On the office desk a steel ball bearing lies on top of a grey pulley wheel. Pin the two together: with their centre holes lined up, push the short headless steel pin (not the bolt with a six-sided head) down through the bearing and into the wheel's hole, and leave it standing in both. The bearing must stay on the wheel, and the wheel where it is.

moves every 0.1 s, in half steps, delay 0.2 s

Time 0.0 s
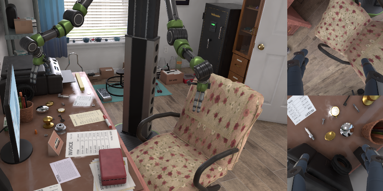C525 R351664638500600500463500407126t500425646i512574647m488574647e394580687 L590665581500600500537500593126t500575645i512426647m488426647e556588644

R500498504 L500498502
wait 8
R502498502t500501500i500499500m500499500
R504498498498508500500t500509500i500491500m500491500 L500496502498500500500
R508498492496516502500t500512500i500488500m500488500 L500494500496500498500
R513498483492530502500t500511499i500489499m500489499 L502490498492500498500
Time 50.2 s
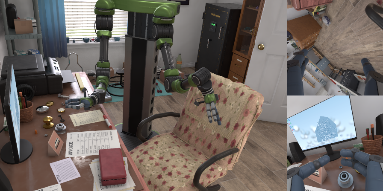C525 R407676572415499447448520583022t500480629i512519630m488519631e438680702 L604666539523568431548554569126t500575645i512426647m488426647e559662637

hold
hold
hold
hold
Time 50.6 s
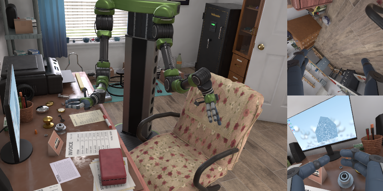C525 R407676572415498447448521583022t500480629i512519630m488519631e438680702 L604666539523568431548554569126t500575645i512426647m488426647e559662637

hold
hold
hold
hold
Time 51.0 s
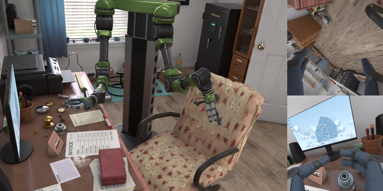C525 R407676572415499447448521583022t500480629i512519630m488519631e438680702 L604666539523568431548554569126t500575645i512426647m488426647e559662637

done
